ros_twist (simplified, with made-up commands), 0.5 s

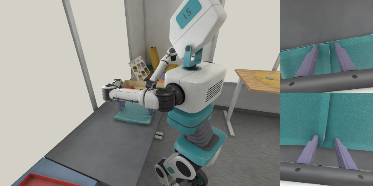R 360 35 25, 7 -5 -100, 52 -85 8, 45. L 580 181 25, 7 -5 -100, 52 -85 8, 45. Base. Camera -271 631 676, 69 -54 -47, -64 -77 -6

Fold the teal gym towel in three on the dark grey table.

right_twist: {linear: {x: 0.045, y: -0.096, z: 0.087}, angular: {x: 0.13, y: -0.16, z: 0.00}}
right_gripper: {position: 0.042}
left_twist: {linear: {x: 0.051, y: -0.105, z: 0.088}, angular: {x: 0.17, y: -0.19, z: 0.02}}
left_gripper: {position: 0.042}
cmd_vel: {linear: {x: 0.000, y: 0.000}, angular: {z: 0.000}}
